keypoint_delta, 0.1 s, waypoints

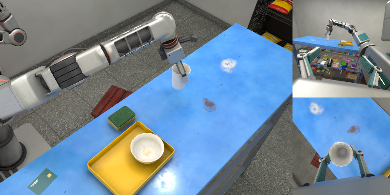R 184 802 846, 38 92 11, 27 0 -96, 70. L -581 697 1133, 78 7 -62, -63 10 -77, 144. Camera 933, 4 75 66, 100 -5 0

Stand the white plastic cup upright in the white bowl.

R492482484501500495499500504 L500500500
